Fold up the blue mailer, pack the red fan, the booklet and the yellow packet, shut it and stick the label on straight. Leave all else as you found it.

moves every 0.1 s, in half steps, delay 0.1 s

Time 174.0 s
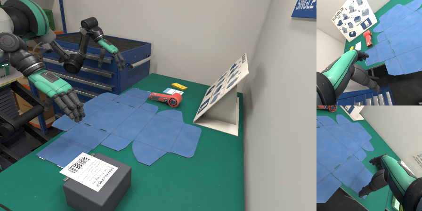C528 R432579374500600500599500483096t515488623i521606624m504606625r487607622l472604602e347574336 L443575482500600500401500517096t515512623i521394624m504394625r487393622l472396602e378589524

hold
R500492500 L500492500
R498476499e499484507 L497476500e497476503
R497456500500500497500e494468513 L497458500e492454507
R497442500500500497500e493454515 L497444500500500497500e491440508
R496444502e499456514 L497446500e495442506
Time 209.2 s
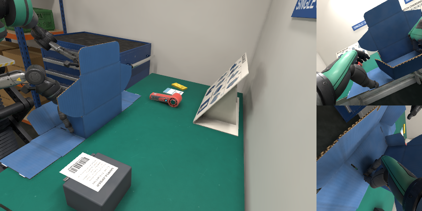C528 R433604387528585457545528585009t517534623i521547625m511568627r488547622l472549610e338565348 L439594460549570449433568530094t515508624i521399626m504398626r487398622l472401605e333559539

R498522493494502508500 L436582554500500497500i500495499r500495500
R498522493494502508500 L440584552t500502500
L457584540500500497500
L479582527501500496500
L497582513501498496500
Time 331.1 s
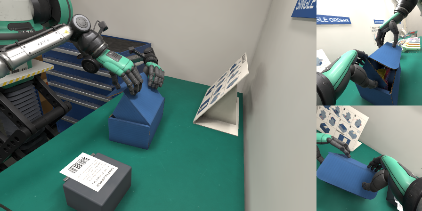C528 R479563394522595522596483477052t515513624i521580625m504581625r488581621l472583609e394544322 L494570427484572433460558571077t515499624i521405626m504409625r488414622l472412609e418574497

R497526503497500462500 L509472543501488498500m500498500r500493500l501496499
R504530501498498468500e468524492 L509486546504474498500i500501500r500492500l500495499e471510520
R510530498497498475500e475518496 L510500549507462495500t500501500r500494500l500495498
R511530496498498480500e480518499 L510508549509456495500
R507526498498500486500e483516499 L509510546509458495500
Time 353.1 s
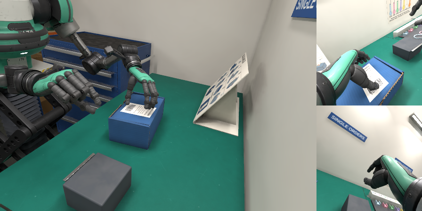C528 R466554345580555475548417472010t515529624i515564625m506544574r490540566l478539560e356534303 L491575393495590456424525560083t516505623i521407626m504407625r488406622l473406608e424573486

L600498478
L599504479t500496501
L562516486
L524526496t500499500
L503522500
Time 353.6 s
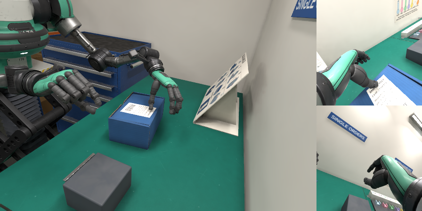C528 R466554345580555475548417472010t515529624i515564625m506544574r490540566l478539560e356534303 L510578389495590456424525560078t515500625i521407626m504407625r488406622l473406608e433566477

hold
hold
L498504499
L498480499
R501498498 L498452506t499501500
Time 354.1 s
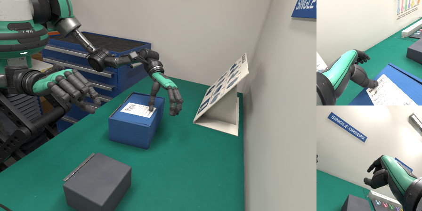C528 R466554345580555475548417472010t515529624i515564625m506544574r490540566l478539560e356534303 L509577389495590456424525560077t515499624i521407626m504407625r488406622l473406608e433566477

R500488500 L502440535
R499478502 L508450570
R499472502 L513460590
R500472503 L516460592
R502472501 L515460589
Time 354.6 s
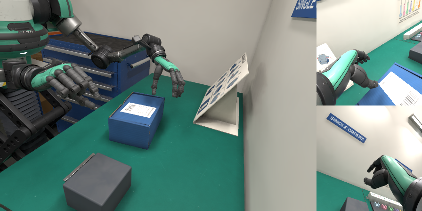C528 R466549345580555475548417472010t515529624i515564625m506544574r490540566l478539560e356533303 L512565405496590456424526560078t515500624i521407626m504407625r488406622l473406608e435563487

R500472500 L515460589
R498472499 L514460588
R498474499 L512462584
R500482500 L509474553
L504490521
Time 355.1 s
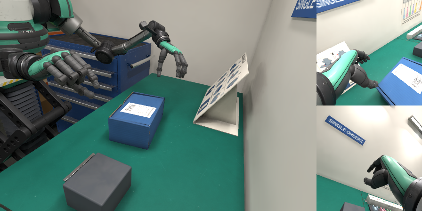C528 R466543345580555474548417472010t515529624i515564625m506544574r490540566l478539560e356531302 L515555426496590456424526560078t515500624i521407626m504407625r488406622l473406608e436560498

hold
hold
hold
hold
R497500500
R497500500
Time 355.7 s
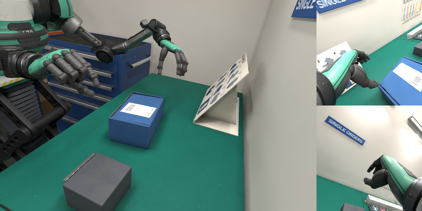C528 R466543345580555475548417472010t515529624i515564625m506544574r490540566l478539560e356531302 L515555426496590456424526560078t515500624i521407626m504407625r488406622l473406608e436560498

hold
L500500500500498500500
hold
hold
hold
hold
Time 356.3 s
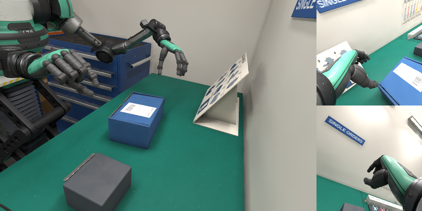C528 R466543345580555475548417472010t515529624i515564625m506544574r490540566l478539560e356531302 L515555426496590456424526560078t515500624i521407626m504407625r488406622l473406608e436560498

hold
hold
hold
hold
hold
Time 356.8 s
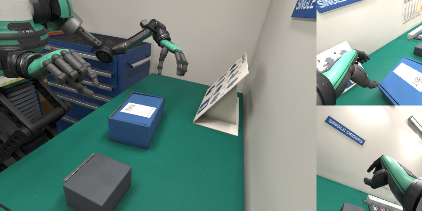C528 R466543345580555475548417472010t515529624i515564625m506544574r490540566l478539560e356531302 L515555426496590456424526560078t515500624i521407626m504407625r488406622l473406608e436560498

done
